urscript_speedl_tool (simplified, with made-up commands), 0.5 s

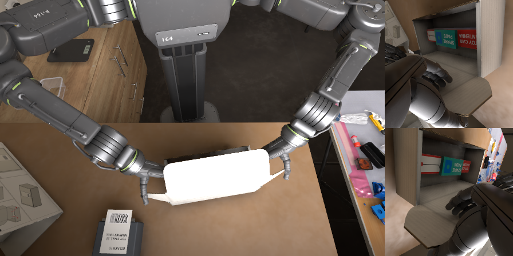R -106 561 89, 13 66 -74, 82 35 46, 63, tips 11 -2 104, 18 74 106, 3 74 105, -10 75 102, -23 74 92. L 202 560 139, 11 66 -74, 92 -35 -17, 55, tips 12 -6 105, 18 -72 106, 3 -74 105, -10 -75 102, -23 -73 92. Base. Camera 1560, -3 89 46, 100 3 0

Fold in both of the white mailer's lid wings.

right: speedl(in_tool([0.010, 0.026, -0.010, 0.27, 0.17, 0.47]), a=5)
right: rq_move(116)
right: set_thumb([0.000, 0.000, 0.000])
right: set_index([0.000, -0.012, 0.000])
right: set_middle([0.000, -0.015, 0.000])
right: set_ring([0.001, -0.014, 0.000])
right: set_little([0.001, -0.017, 0.000])
left: speedl(in_tool([0.011, -0.026, -0.011, -0.26, 0.17, -0.47]), a=5)
left: rq_move(224)
left: set_thumb([0.003, -0.032, -0.009])
left: set_index([0.000, 0.028, -0.004])
left: set_middle([0.000, 0.026, -0.002])
left: set_ring([0.001, 0.024, 0.000])
left: set_little([0.001, 0.024, 0.000])
set_base([0.000, 0.000, 0.000])
